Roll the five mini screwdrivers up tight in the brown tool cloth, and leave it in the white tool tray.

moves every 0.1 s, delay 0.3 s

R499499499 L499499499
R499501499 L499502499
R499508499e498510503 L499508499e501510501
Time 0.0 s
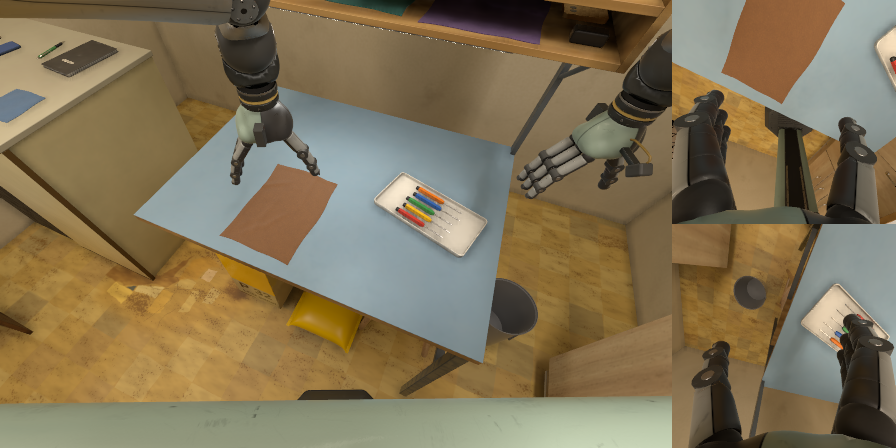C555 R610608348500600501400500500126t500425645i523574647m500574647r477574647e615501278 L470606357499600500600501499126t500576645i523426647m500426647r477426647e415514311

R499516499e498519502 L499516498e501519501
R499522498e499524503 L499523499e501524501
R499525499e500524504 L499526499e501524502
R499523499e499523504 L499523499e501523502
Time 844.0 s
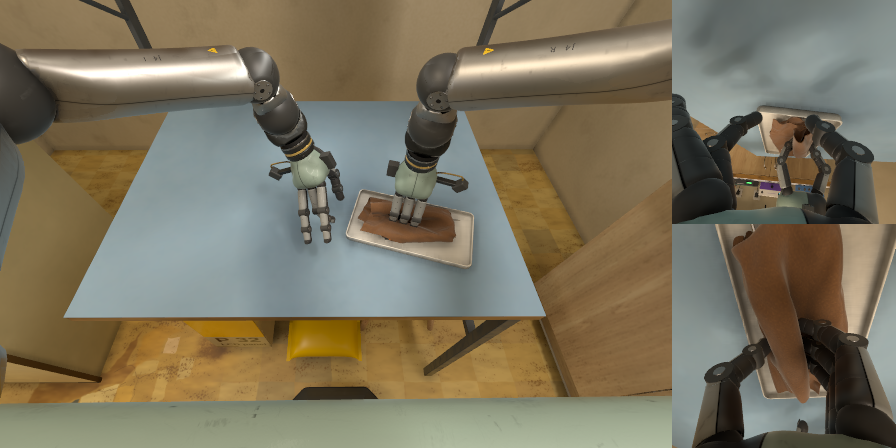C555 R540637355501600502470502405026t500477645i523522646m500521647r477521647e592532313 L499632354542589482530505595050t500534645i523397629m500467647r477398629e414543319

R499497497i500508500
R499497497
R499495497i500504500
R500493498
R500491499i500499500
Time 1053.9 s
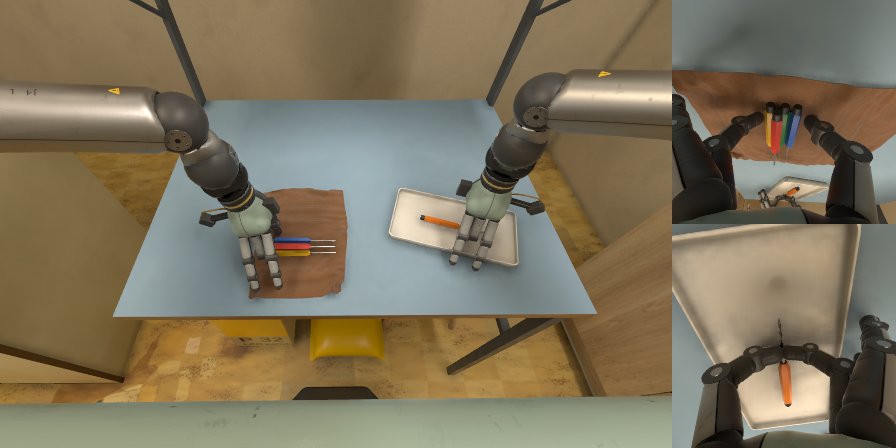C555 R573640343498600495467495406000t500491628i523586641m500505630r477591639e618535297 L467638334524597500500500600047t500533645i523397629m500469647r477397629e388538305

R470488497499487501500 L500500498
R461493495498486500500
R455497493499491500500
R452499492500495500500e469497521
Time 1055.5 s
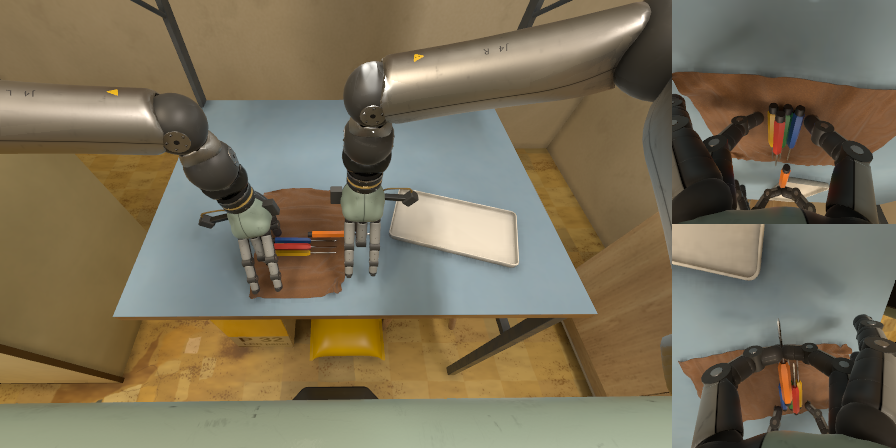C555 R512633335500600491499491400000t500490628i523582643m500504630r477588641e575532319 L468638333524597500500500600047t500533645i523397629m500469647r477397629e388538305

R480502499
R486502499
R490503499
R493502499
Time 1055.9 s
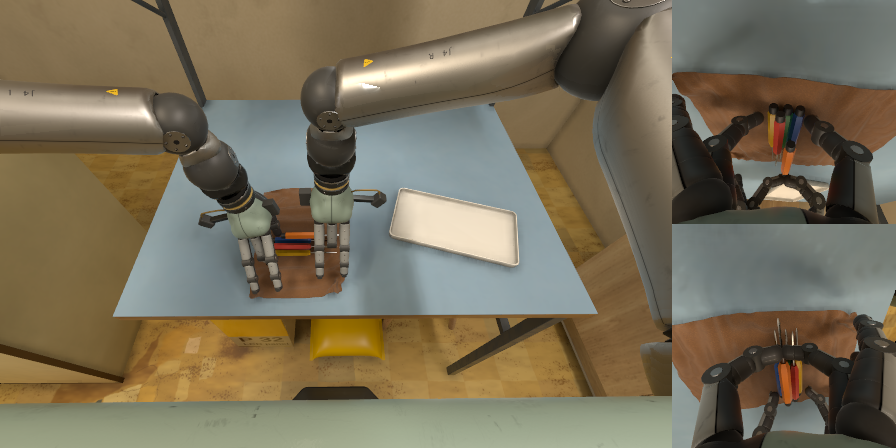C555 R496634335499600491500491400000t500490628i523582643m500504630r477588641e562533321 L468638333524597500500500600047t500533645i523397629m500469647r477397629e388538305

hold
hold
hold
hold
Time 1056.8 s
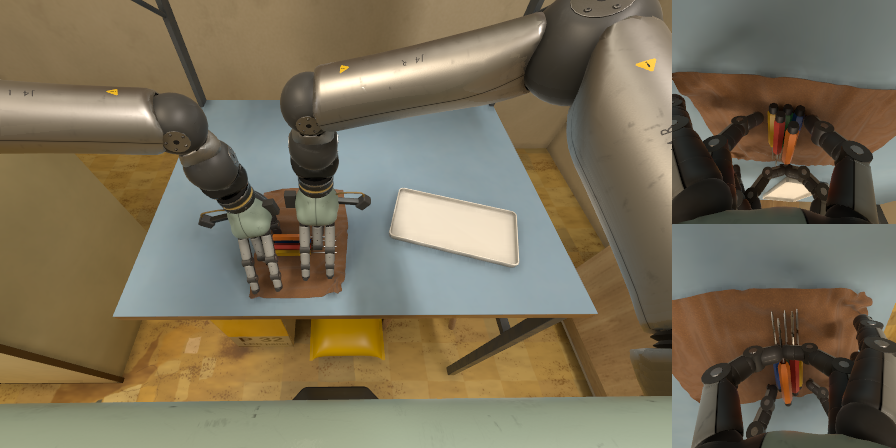C555 R491635335499600491500491400000t500490628i523582643m500504630r477588641e557534321 L468638333524597500500500600047t500533645i523397629m500469647r477397629e388538305

hold
R501499499500500499500
R501500499
R501502499
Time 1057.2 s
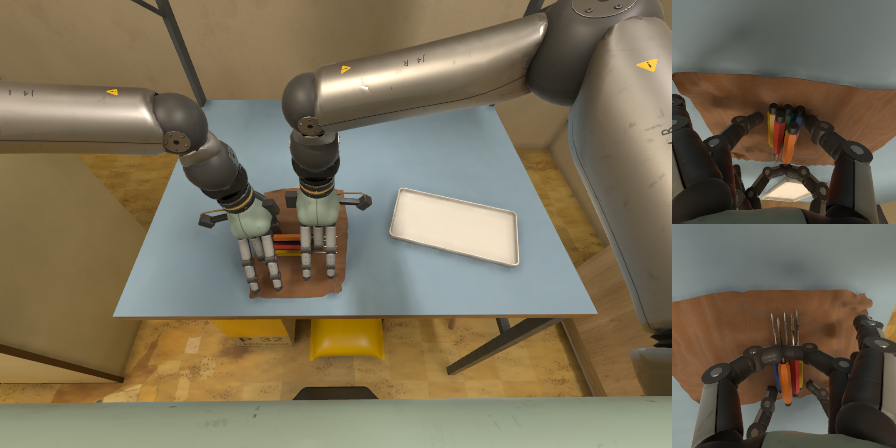C555 R491635335499600491500491400000t500490628i523582643m500504630r477588641e558535321 L468638333524597500500500600047t500533645i523397629m500469647r477397629e388538305

R501503499500501499500
R501502499
R501502499501501499500
R501502499501500499500
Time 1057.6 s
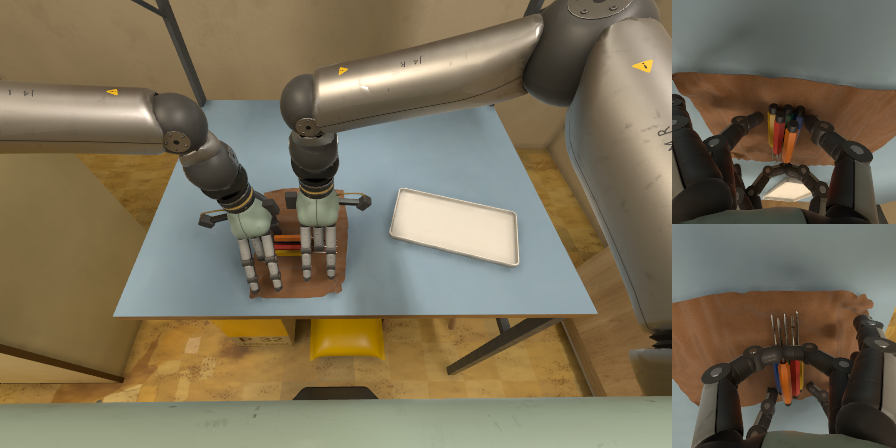C555 R492636335500600491499491400000t500490628i523582643m500504630r477588641e557535322 L468638333524597500500500600047t500533645i523397629m500469647r477397629e388538305

R501501499500500499500
hold
hold
hold
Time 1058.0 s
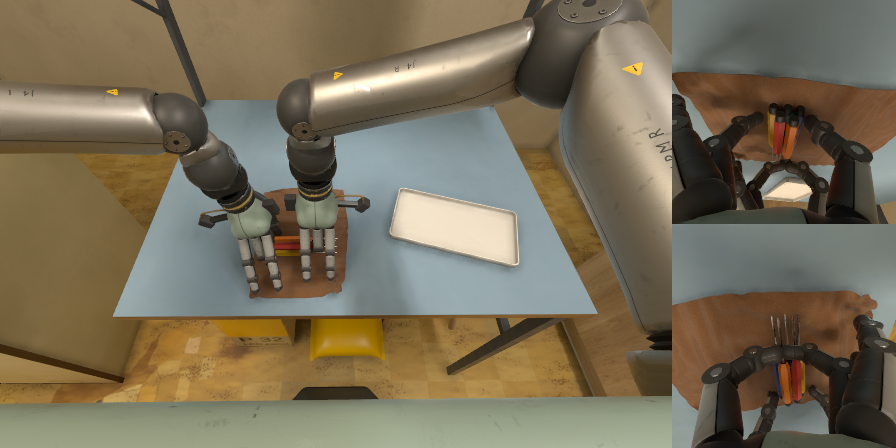C555 R492637335502600491498491400000t500490628i523582643m500504630r477588641e555535322 L468638333524597500500500600047t500533645i523397629m500469647r477397629e388538305

R501500499500500499500
hold
hold
hold
Rm500498499
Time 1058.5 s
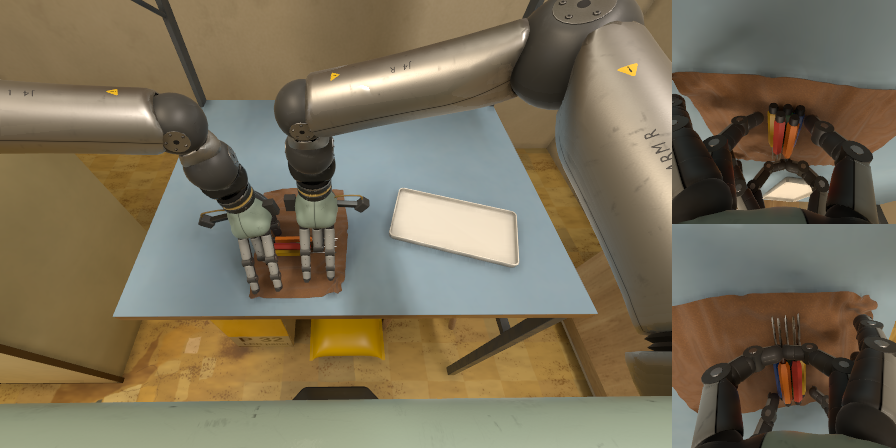C555 R492638335503600491498491400000t500490628i523582643m500504630r477588641e554536322 L468638333524597500500500600047t500533645i523397629m500469647r477397629e388538305

Rt500501500m500499500
Rt500499500m500501500
R500498499
Rt500498500m500502500
R501499499
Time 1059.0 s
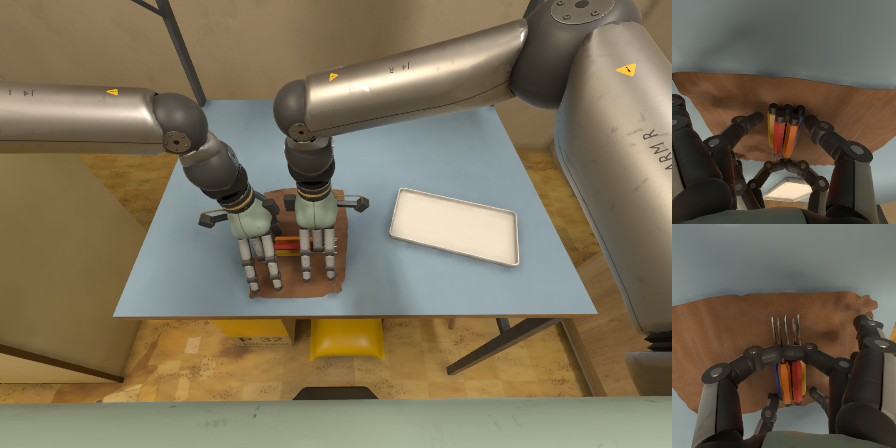C555 R492638335503600491498491400000t500490628i523582643m500504630r477588641e554536322 L468638333524597500500500600047t500533645i523397629m500469647r477397629e388538305

Rt500496500i500504498m500505500r500503498
Rt500493500i500511493m500509500r500508494
Rt500494500i500513492r500509493
Rt500497500i500513491r500510493
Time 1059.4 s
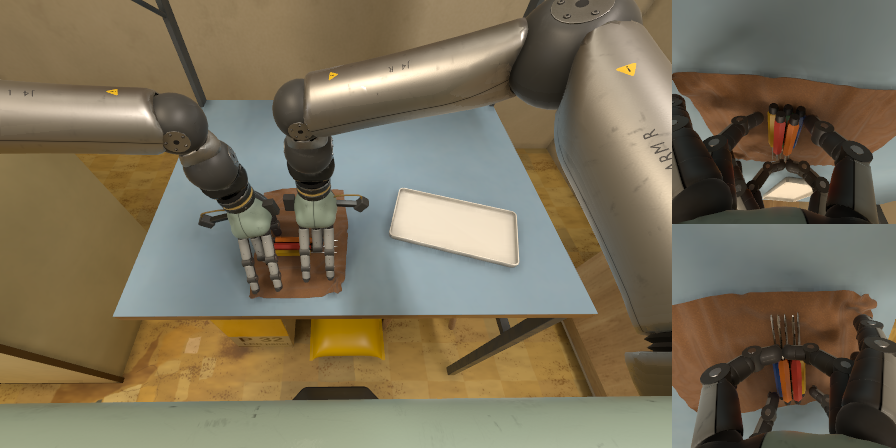C555 R491637335503600491498491400000t500489629i523582643m500505630r477588641e554535322 L468638333524597500500500600047t500533645i523397629m500469647r477397629e388538305

Ri500510493r500508493
Ri500508494r500506495
hold
hold
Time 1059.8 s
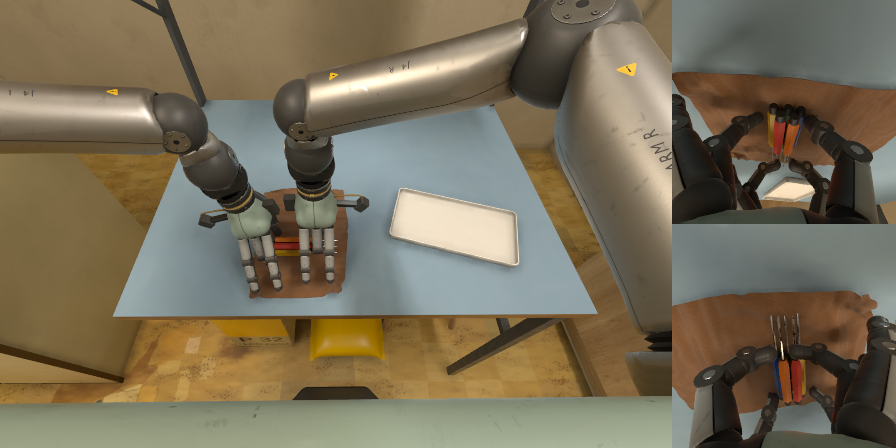C555 R492637335503600491498491400013t500483629i523594636m500514630r477596635e554535322 L468638333524597500500500600047t500533645i523397629m500469647r477397629e388538305

R501498500i500501499r500501499
R501497500r500501499
hold
R501498499
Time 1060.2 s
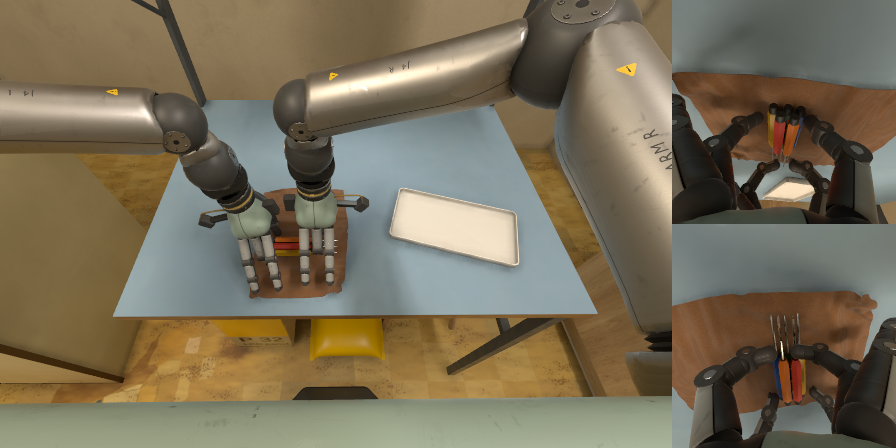C555 R492637335503600491498491400014t500483629i523602630m500515631r477602630e554535322 L468638333524597500500500600047t500533645i523397629m500469647r477397629e388538305

R501497500
R501495500i500502498
R501493500
R502490500
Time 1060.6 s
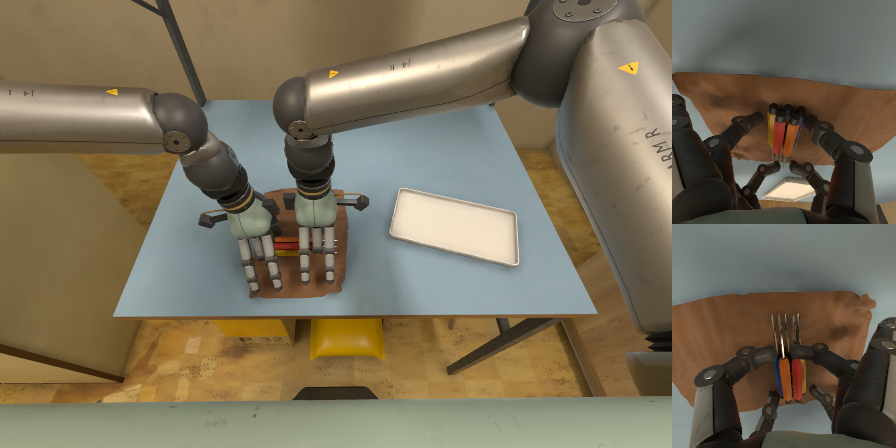C555 R492637335503600491498491400014t500483629i523601630m500515631r477602629e554535321 L468638333524597500500500600047t500533645i523397629m500469647r477397629e388538305

R504488499
R508487496500498500500
R511485494501497500500e507482496
R514484490501495500500e510476494
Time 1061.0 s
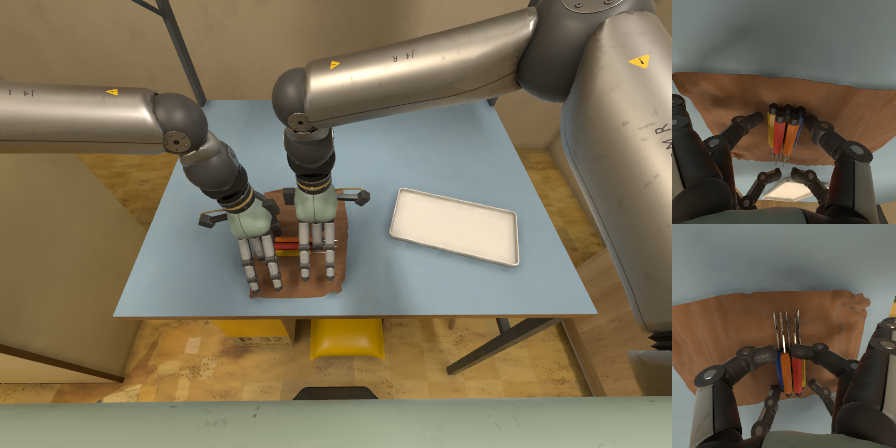C555 R492634336503600491498491400014t500483629i523601631m500515631r477602629e555533321 L468638333524597500500500600047t500533645i523397629m500469647r477397629e388538305

R517484487501494500500e515479494
R518485485501492500500
R516487485501490500500
R511490484502488500500
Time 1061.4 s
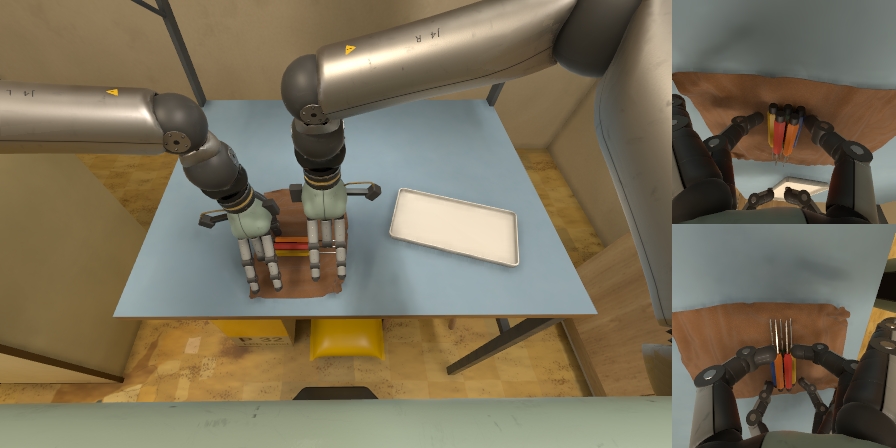C555 R497627333504600493504492400014t500483629i523601631m500515631r477602629e559526319 L468638333524597500500500600047t500533645i523397629m500469647r477397629e388538305

R507493483503485500500
R506495483503483500500
R506495482502483500500
R506495482502483500500
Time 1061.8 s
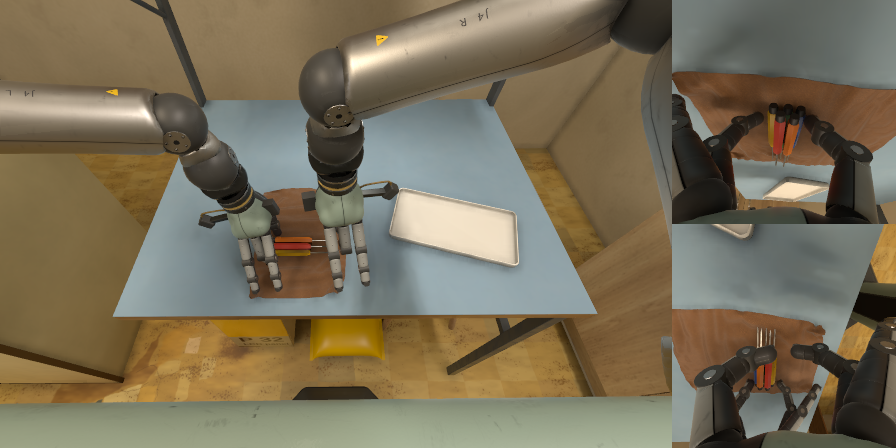C555 R502622327505600496520495402014t500483629i523601631m500515631r477602629e565520317 L467638333524597500500500600047t500533645i523397629m500469647r477397629e388538305

R506496482503483500500
R506496482503483500500
R506495482503483500500
R506495483503483500500e502490495
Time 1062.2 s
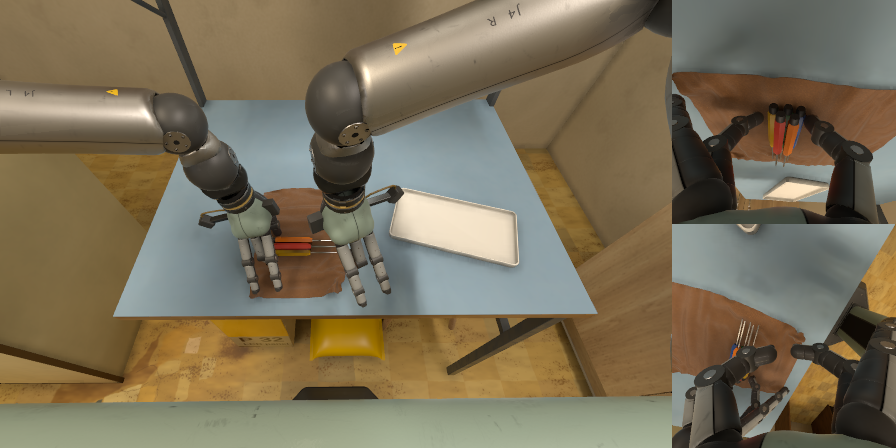C555 R504621319505600502545499411014t500483629i523601631m500515631r477602629e567516315 L468638333524597500500500600047t500533645i523397629m500469647r477397629e388538305

R506496483503484500500
R504497489502490500500
R502498496500497500500
hold
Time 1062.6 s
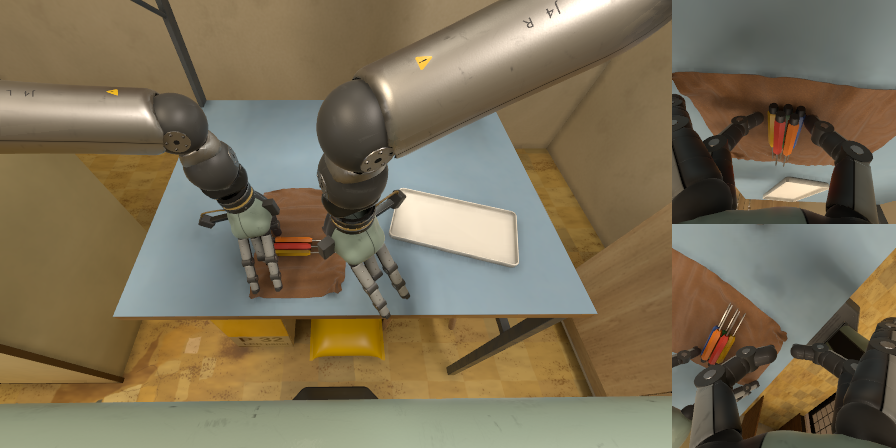C555 R507619312504600508566503425014t500483629i523601631m500515631r477602629e568512314 L468638333524597500500500600047t500533645i523397629m500469647r477397629e388538305

R500500499
hold
hold
L501498500
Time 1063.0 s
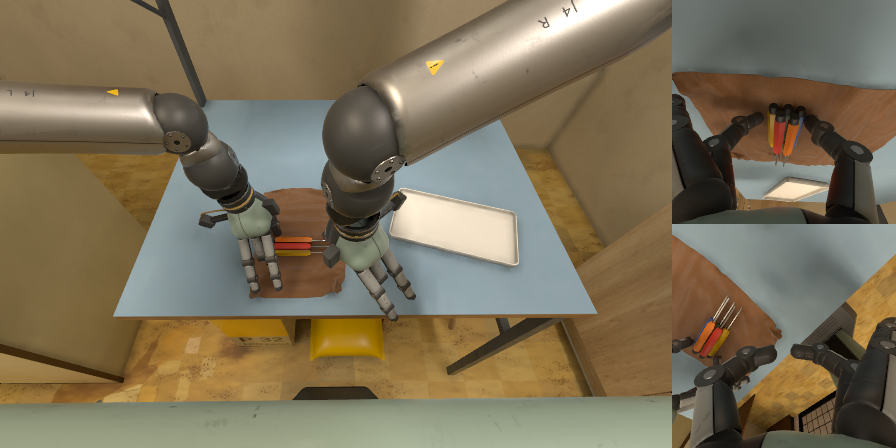C555 R507618311503600509570504429014t500483629i523601631m500515631r477602629e569511313 L468638333524597500500500600047t500533645i523397629m500469647r477397629e388538305

L501498501
L500497501
L499495500
L498493499
L496491498
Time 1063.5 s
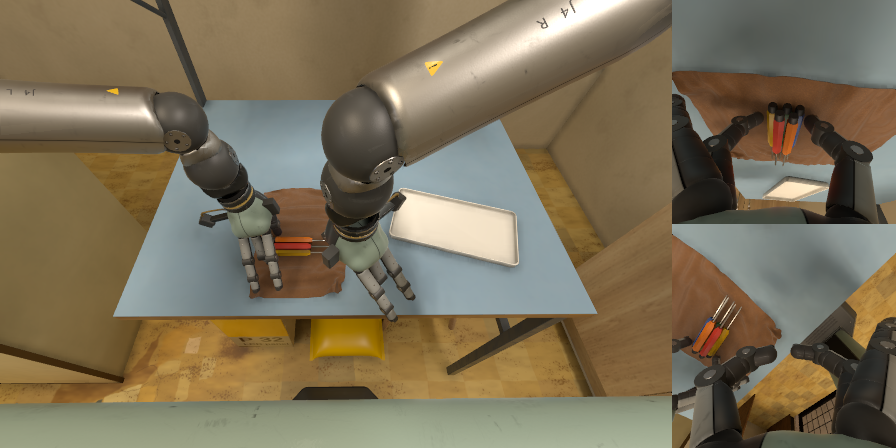C555 R507619311504600509570504429014t500483629i523601631m500515631r477602629e569511313 L468638334524597500500500600047t500533645i523397629m500469647r477397629e389538305

L494488499
L492486499
L491487499
L495491499
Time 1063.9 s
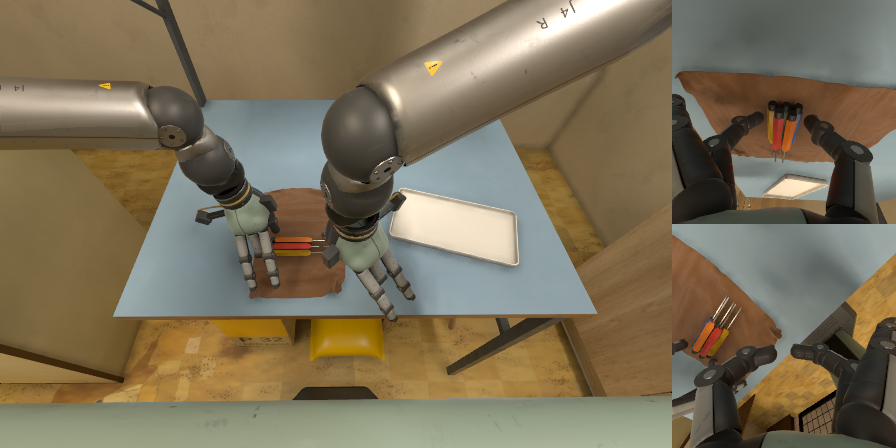C555 R507619310504600509570504429014t500483629i523601631m500515631r477602629e569511313 L466635334524597500500500600047t500533645i523397629m500469647r477397629e387537304

hold
hold
hold
Rt500498503m500503503
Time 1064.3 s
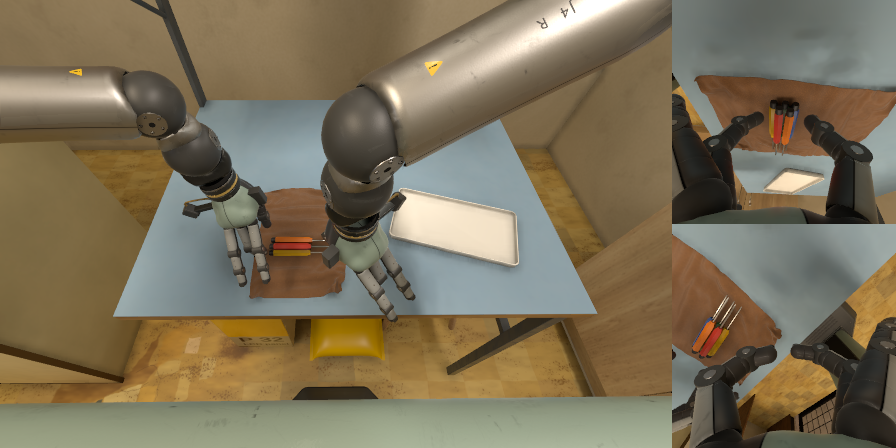C555 R507619311504600509570504429014t500483629i523601631m500515631r477602629e569511313 L463630334524597500500500600047t500533645i523397629m500469647r477397629e384535301

Rt500486512m500515511
Rt500467519m500536518
Rt500451515m500549514
Rt500455507m500544505
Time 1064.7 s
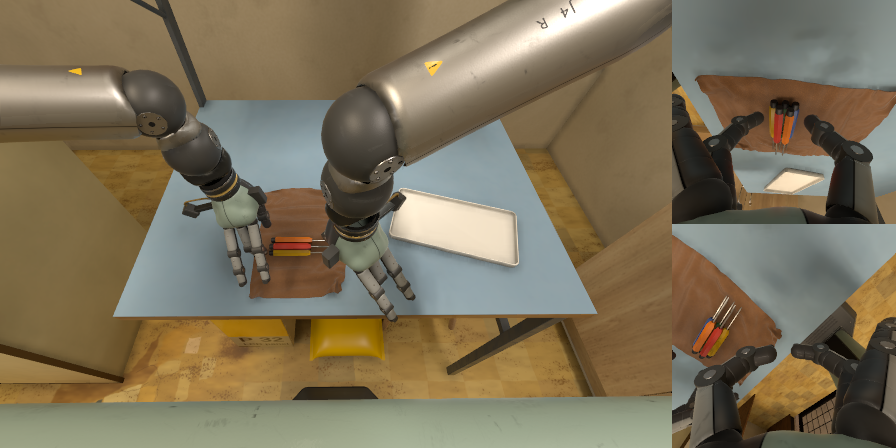C555 R507619311504600509570504429016t500482630i523601631m500516632r477602629e569511313 L463630334524597500500500600047t500533645i523397629m500469647r477397629e384535301

Rt500467499m500529498
Rt500482497
Rm500505499
hold
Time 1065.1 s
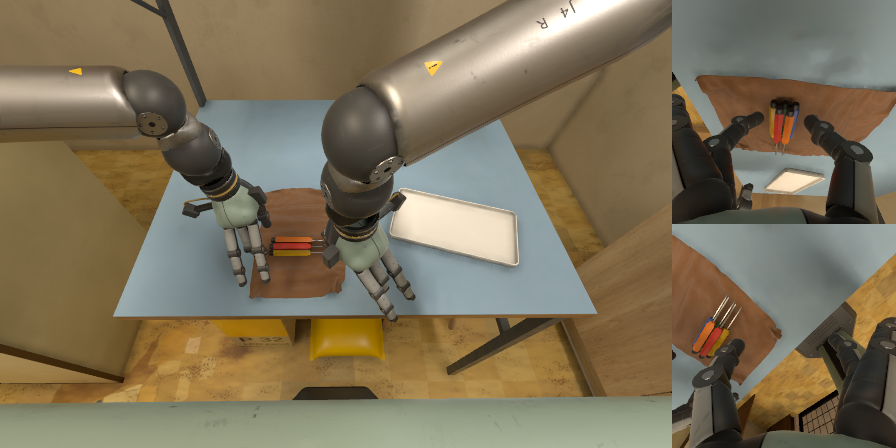C555 R507619311504600509570504429100t500443648i523601631m500561649r477602629e569511313 L463630334524597500500500600047t500533645i523397629m500469647r477397629e384535301

R501500498500496500500t500502499i500502498m500496500 L499498498501504500500t500496500m500504500
R500501497500490500500t500506499m500492500 L496494495501510500500t500495500m500505500
R500502496501486501500t500509499m500489500 L494492492501515501500t500495500m500505500
R500503496501485501500t500510500i500502498m500489500 L494491491502517501500t500495500m500505500
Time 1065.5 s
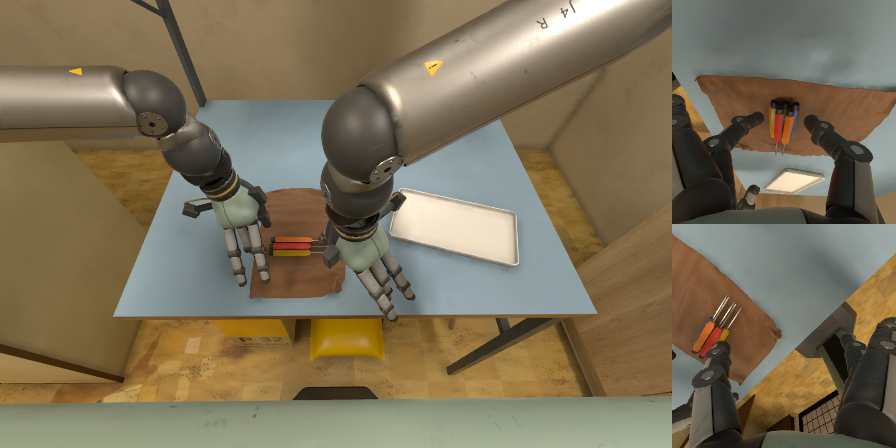C555 R507619310504600509571504429126t500425646i523601631m500574647r477602629e569511313 L463630334524597500501500600047t500533645i523397629m500469647r477397629e384535301

R501503496500485501500t500510500m500489500 L495491491502517500500t500495500m500505500
R500502496500485501500t500508500m500489500 L494492492501516500500t500497499m500504499e499491496
R500502496500485501500t500507500m500489500 L494493492501516501500t500489497i500504504m500517495r500504503
R500502496500484501500t500506500m500489500 L496493491502517501500t500498500i500500501m500501500r500501500
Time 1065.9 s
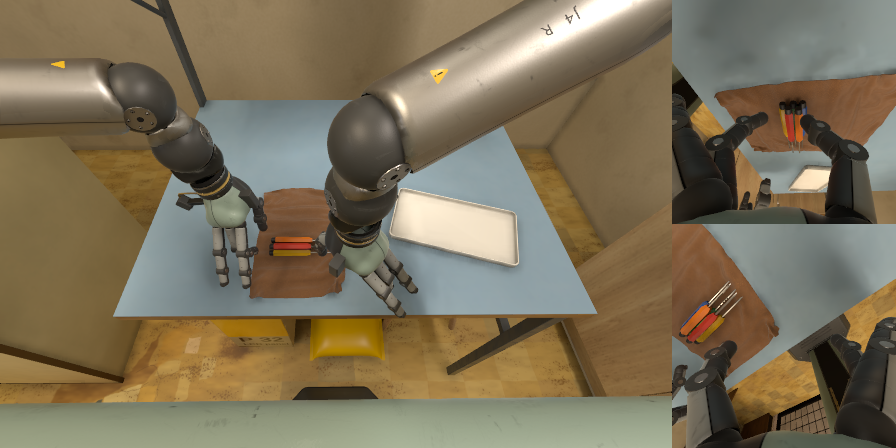C555 R507620310501600510582505443111t500434645i523600631m500563647r477602629e569512313 L461628331523597497520498598037t500528645i523397629m500474647r477397629e383533299

R500503496501484501500t500507500m500489500 L497495489502517501500t500493498i500502502m500509497r500502502
R500502496501485501500t500507500m500488500e502498499 L498498488502517501500t500502501i500499499m500493502r500497498
R500502496500485500500t500508499m500488500 L499499487502517500500t500502501m500495502
R500502497500485500500t500509499m500488500 L499499487501517500500i500498498
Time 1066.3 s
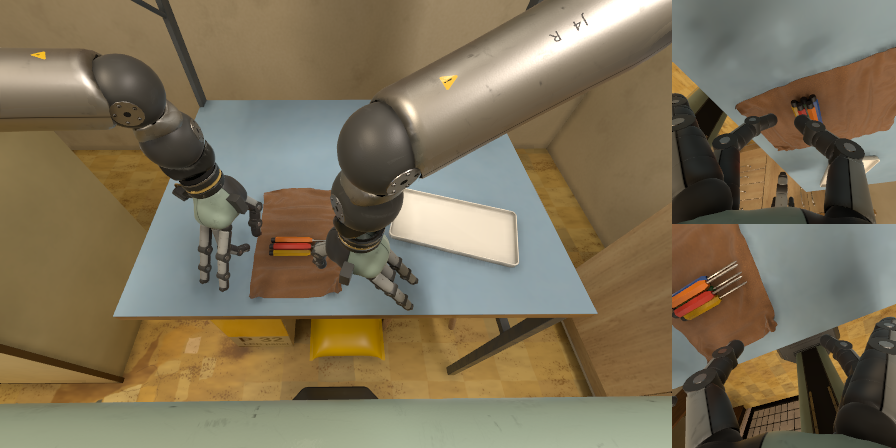C555 R506621308498600509593505464090t500442646i523600631m500550647r477602629e571512313 L458625328521597494544496590019t500521644i523399630m500485644r477400631e382529297

R500503496500486501500t500509500m500488500 L499500487501518501500
R500504497500487501500t500509500m500488500 L500500487502518501500
R499503498500491501500t500509500m500489500 L500500487502517501500i500497497
R498502498t500509500m500494500 L499500487502517501500
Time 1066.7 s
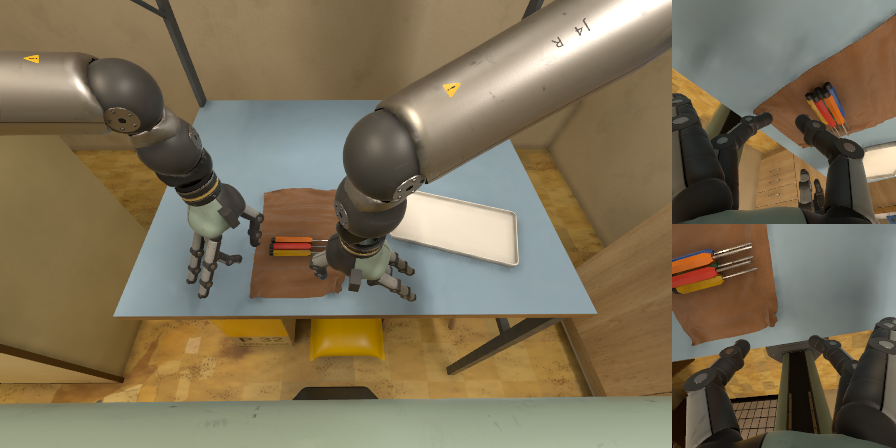C555 R506622307495599509599506489066t500451645i523600631m500535647r477602629e571512313 L457624322519598490568494573026t500523645i523399631m500479647r477397629e382528297

R498502498t500510500m500496500 L499499487502518500500
R498503499t500511500m500498500 L500499487501518500500e503493501
R498503499t500512500 L500500487501517501500
R498502499 L500500486502517501500
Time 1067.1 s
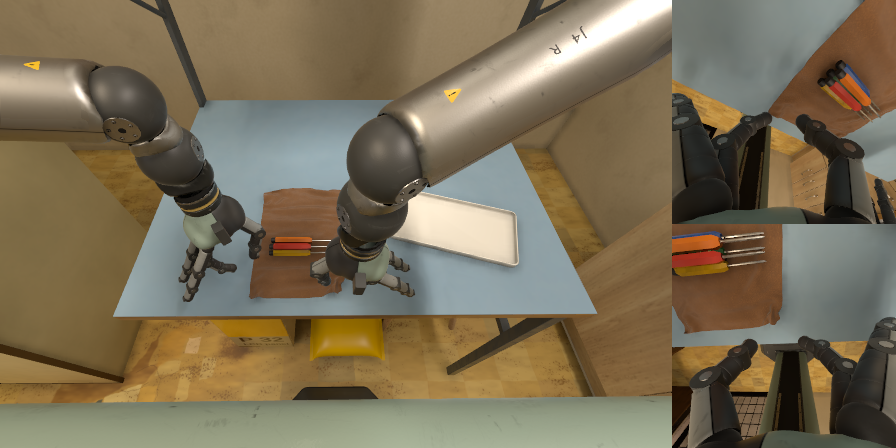C555 R505624306493599509600507500047t500459645i523600631m500524647r477602629e572514314 L456625317515598489583493555027t500523645i523400631m500478647r477397629e382527297

R498502499t500506498i500501499m500489496r500498502 L500500486502517500500
R498503499t500501500i500503498m500499500r500501500 L500500487502518500500
R498503499t500503500m500501500 L500500488502517501500
R498502499t500505499i500502498m500496499r500499501 L501501489501516501500
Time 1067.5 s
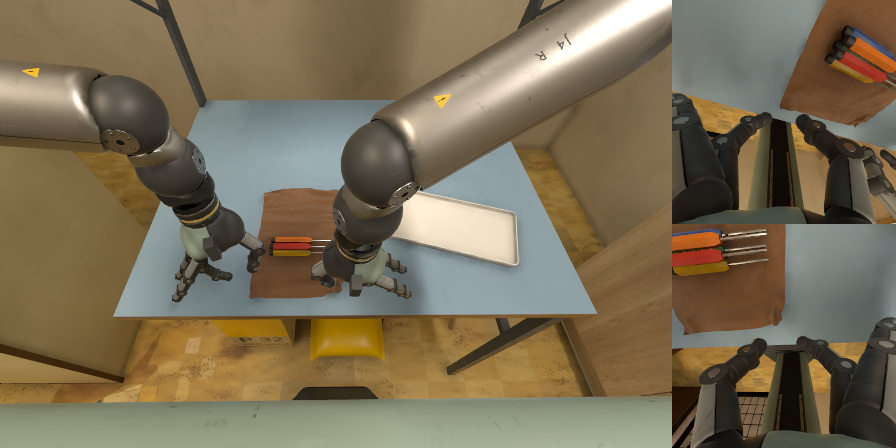C555 R504625306493599508600507499034t500471645i523600631m500522647r477602629e570515314 L456625312511599488595493531027t500523645i523399631m500478647r477397629e383525297

R498503499t500513496i500497503m500483493r500496504 L502502492501512500500
R498503499t500502500i500501499m500502501r500501499 L503503495
R498503499 L504504496500501500500
R498503499 L505504498
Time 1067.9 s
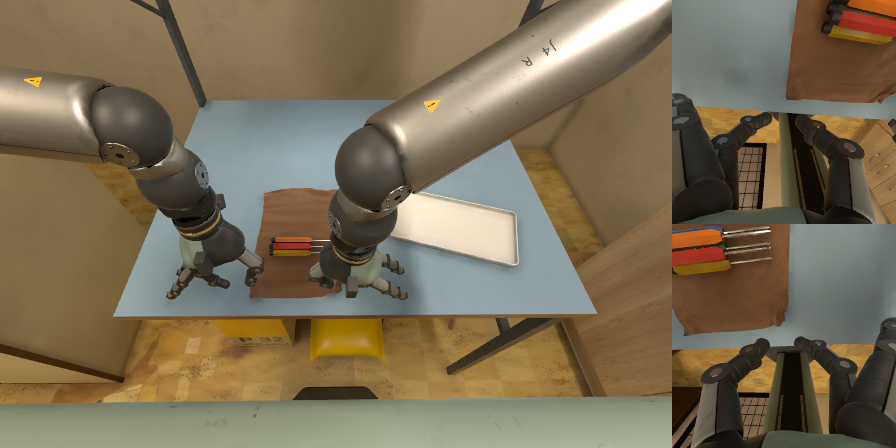C555 R503627306493599509600507500025t500475644i523602630m500518645r477601631e569516315 L455626307507599488600493502027t500523645i523399631m500478647r477397629e385524298

R498503499 L506504499
R498502499 L506504499
R499502499 L506505499
R498503499m500501500 L506505499
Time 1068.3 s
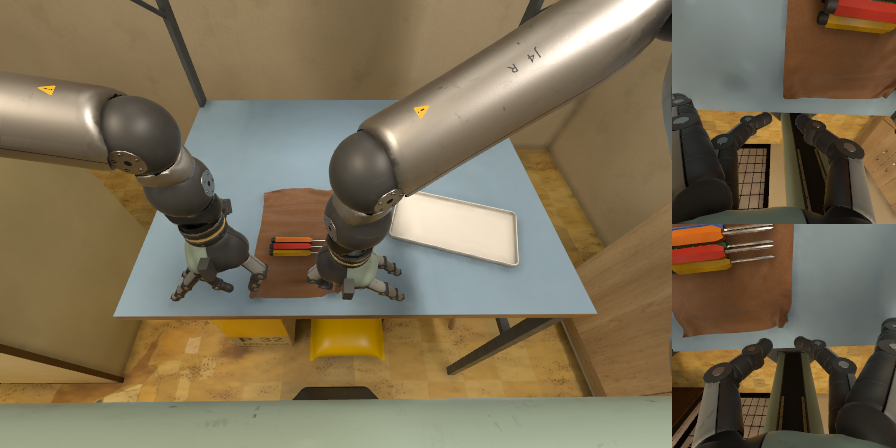C555 R502628306493599508600507499024t500477644i523602630m500519646r477602630e567517316 L457627306507599488600493500027t500523645i523399631m500478647r477397629e386525300

R498503499 L505505499
R498502499 L505505499
R499502499 L504503499
hold
